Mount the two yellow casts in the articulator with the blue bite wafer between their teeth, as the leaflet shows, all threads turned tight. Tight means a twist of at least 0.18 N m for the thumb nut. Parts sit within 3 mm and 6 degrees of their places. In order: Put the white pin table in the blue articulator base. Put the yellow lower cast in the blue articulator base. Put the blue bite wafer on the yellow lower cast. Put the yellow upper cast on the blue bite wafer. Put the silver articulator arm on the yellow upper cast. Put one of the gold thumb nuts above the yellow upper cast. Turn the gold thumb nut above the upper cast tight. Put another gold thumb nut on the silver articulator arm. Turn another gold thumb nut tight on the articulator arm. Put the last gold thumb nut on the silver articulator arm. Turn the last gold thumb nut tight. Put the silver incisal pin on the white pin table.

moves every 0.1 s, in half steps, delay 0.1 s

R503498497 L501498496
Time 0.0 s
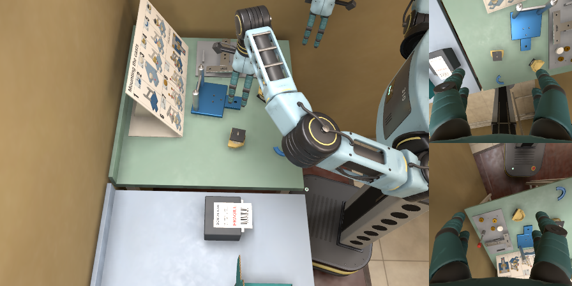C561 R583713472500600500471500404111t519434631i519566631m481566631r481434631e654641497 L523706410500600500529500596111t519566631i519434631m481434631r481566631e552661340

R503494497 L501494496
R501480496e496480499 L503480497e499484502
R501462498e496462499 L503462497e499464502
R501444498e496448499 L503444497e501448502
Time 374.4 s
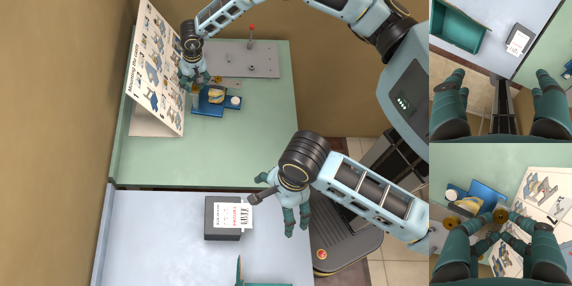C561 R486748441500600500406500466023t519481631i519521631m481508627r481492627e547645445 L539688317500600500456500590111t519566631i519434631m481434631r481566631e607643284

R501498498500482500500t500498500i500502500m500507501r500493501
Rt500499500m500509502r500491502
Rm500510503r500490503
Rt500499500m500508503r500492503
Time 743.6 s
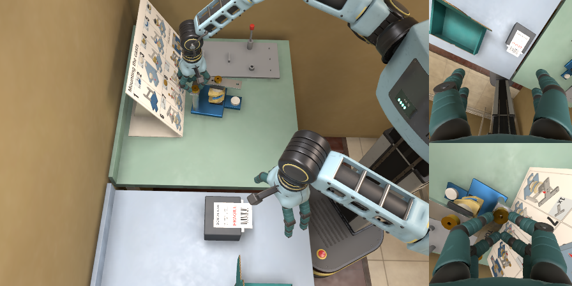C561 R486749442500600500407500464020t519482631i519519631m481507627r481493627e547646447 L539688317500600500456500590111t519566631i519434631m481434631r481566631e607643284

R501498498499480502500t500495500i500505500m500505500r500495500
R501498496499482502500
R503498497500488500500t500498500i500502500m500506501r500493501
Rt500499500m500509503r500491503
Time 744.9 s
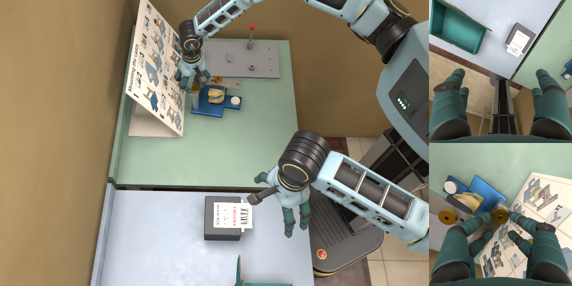C561 R486748441500600500411500455025t519480631i519521631m481519631r481481631e547647447 L539688317500600500456500590111t519566631i519434631m481434631r481566631e607643284

R506498500500522500500t500504500i500501500m500496500
R506498500502514501500t500499500i500499500m500499500r500501500
Rt500503499i500493498m500496499r500505498
Rt500507497i500486495m500490496r500511495
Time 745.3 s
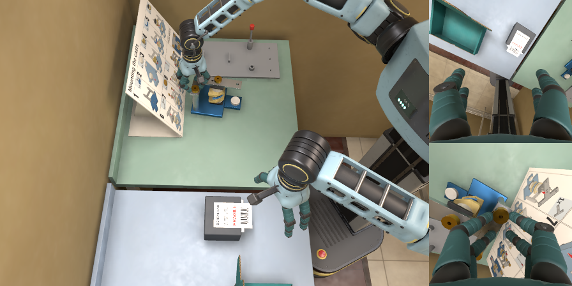C561 R486748442500600500406500465024t519481631i519521631m481516631r481484631e547646446 L539688317500600500456500590111t519566631i519434631m481434631r481566631e607643284

Rt500510496i500483493m500486494r500515493
Ri500484494r500512495
Rt500510497i500484494
Rm500495498
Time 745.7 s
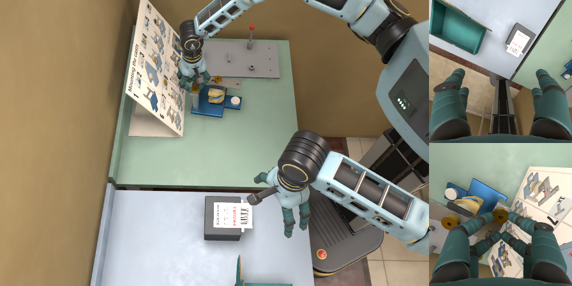C561 R486749442500600501406500465020t519482630i519519630m481507627r481495626e547646446 L538688317500600500456500590111t519566631i519434631m481434631r481566631e607643284

hold
Rt500507498i500488496m500496499r500504499
R502496499500498500500t500502499i500496499m500499499r500501499
R502496499500496500500t500499500i500501500m500501500r500499500
R502496499500490500500t500497500i500503500m500503500r500497500
R501498498500484500500t500496500i500504500m500504500r500495500
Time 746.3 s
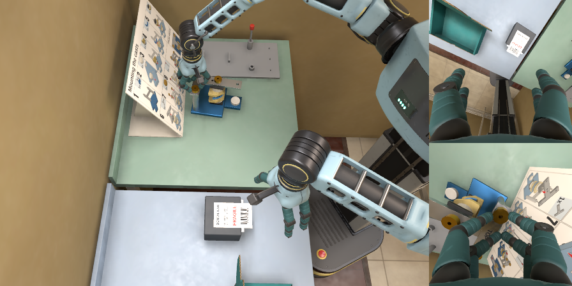C561 R486748442500600501407500464022t519481630i519520631m481508627r481494627e547646446 L539688317500600500456500590111t519566631i519434631m481434631r481566631e608643284

R501498498499480502500r500496500e498512508
R501498498499480502500m500507501r500491501
Rm500509502r500489503
R502496499500494500500m500510503r500489503
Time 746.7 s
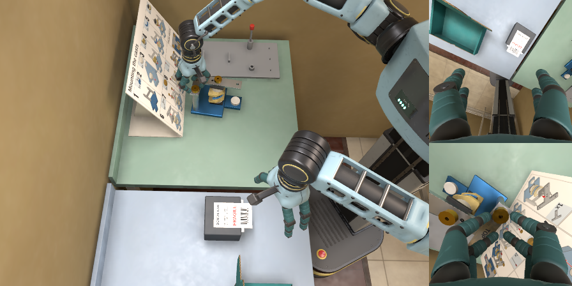C561 R485748441499600500412500453029t519477630i519523631m481515628r481486628e547647448 L539688317500600500456500590111t519566631i519434631m481434631r481566631e607643284

R504498499t500499501m500508503r500492503
Rr500495502
Rm500503501r500497501
hold
Rr500498500
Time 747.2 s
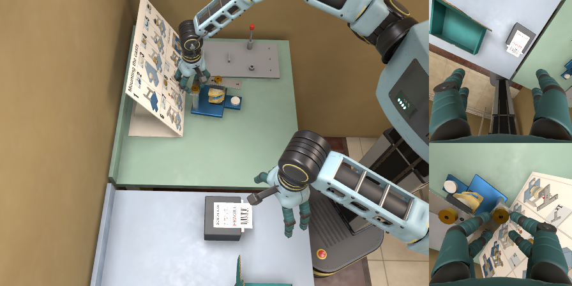C561 R485749441500600500412500453030t519476631i519523631m481523631r481477631e547647448 L539688317500600500456500590111t519566631i519434631m481434631r481566631e607643284

Rt500506500i500496500m500495500r500504500
R504496499500502500500m500495500
R504498499500506500500t500506499i500496500
R506498500500516500500i500499500m500495500r500504500
R506498500500524500500t500501499i500501500m500496500r500504500
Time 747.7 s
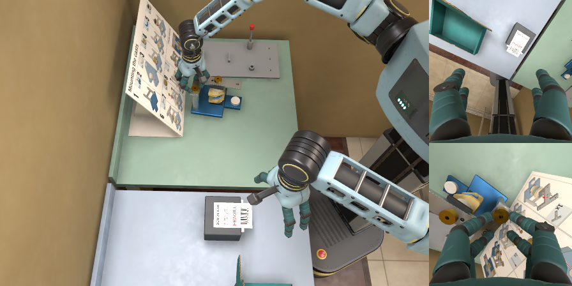C561 R486749441500600500410500456023t519481631i519521631m481518631r481481631e547647448 L539688317500600500456500590111t519566631i519434631m481434631r481566631e607643284

R506496500500522500500i500499500m500499500r500501500
Rt500505499i500492498m500495498r500505498
Rt500509497i500486496m500490496r500510496
Rt500512496i500483494m500486494r500514494
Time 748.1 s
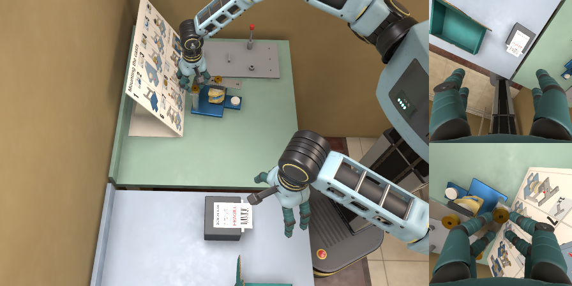C561 R486748442500600500406500465021t519482631i519520631m481513630r481486629e547646447 L538688317500600500456500590111t519566631i519434631m481434631r481566631e607643284

Rt500511496
Rt500512496i500484494r500507497
hold
Rt500511496
hold
Rt500508497i500488496m500497499r500503499
R502498499500498500500t500503499i500496499m500499500r500501500
R502498499500494500500t500499500i500501500m500501500r500499500
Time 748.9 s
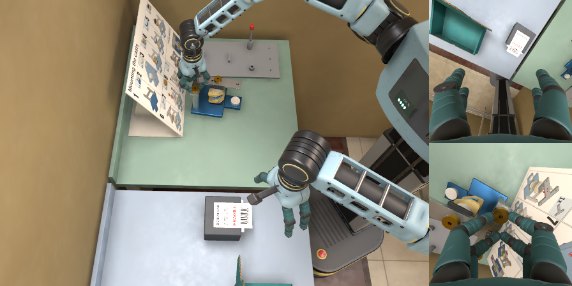C561 R486748442500600500407500464020t519482631i519519631m481506627r481493627e547646447 L539688317500600500456500590111t519566631i519434631m481434631r481566631e607643284

R502498499500488500500t500497500i500503500m500503500r500497500
R501498496500484500500t500495500i500505500m500505500r500495500
R501498498500482500500t500494500i500506500m500512502r500489502
R501498498500482500500t500496500i500503500m500513503r500488503
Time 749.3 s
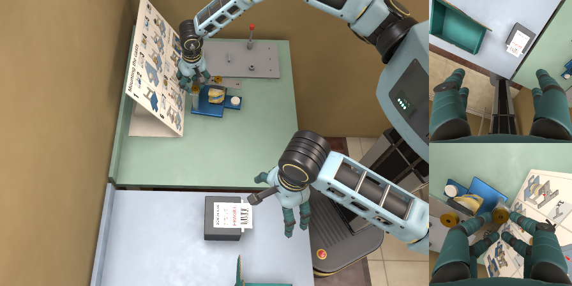C561 R486749441500600500410500457029t519478631i519524631m481511628r481488627e547647447 L539688317500600500456500590111t519566631i519434631m481434631r481566631e607643284

Rt500499500i500501500m500511503r500489503
Ri500499500m500507502
R504496499499498502500m500504501
Rm500503501r500497501
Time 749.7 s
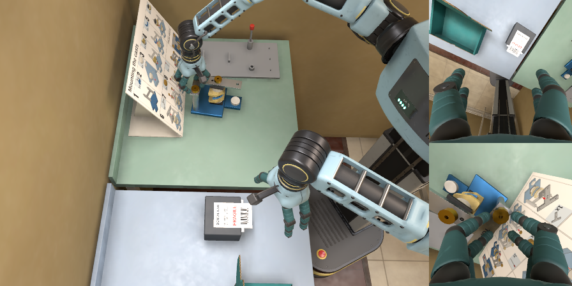C561 R485749441500600500412500452032t519476631i519525631m481522630r481478630e547647448 L539688317500600500456500590111t519566631i519434631m481434631r481566631e607643284

Rr500498501
hold
hold
R504498499500504500500t500504500i500495500m500495500r500505500
R504500499500508500500
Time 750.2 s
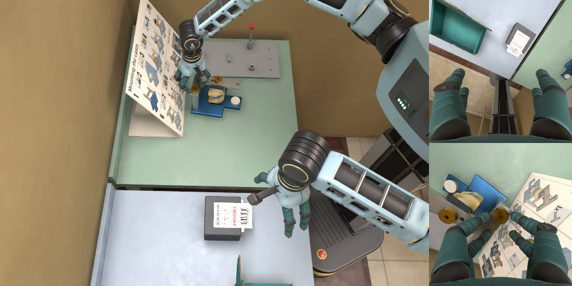C561 R486748441500600500412500452030t519477631i519524631m481523631r481477631e547647448 L539688317500600500456500590111t519566631i519434631m481434631r481566631e607643284

R506500500500516500500t500504500i500495500r500505500
R506498500500524500500t500504500i500495500m500495500r500505500
R506498500500522500500t500504500i500501500m500495500r500505500
Rt500501500i500497499m500498499r500502499
